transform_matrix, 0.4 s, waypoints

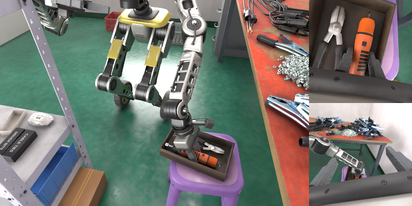R 465 117 907, 6 100 -7, 93 -3 36, 110. L 514 480 454, 3 43 -90, 100 -6 1, 33. Camera 971 507 1077, -70 -29 -65, -37 93 -1
right matrix: -0.360 0.931 0.055 0.465 0.085 -0.026 0.996 0.117 0.929 0.363 -0.070 0.907; gripper: 0.110
left matrix: 0.052 0.998 0.034 0.514 0.900 -0.062 0.432 0.480 0.433 0.008 -0.901 0.454; gripper: 0.033

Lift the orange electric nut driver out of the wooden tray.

left matrix: 0.031 0.999 0.030 0.513 0.906 -0.041 0.421 0.473 0.422 0.014 -0.906 0.506; gripper: 0.000
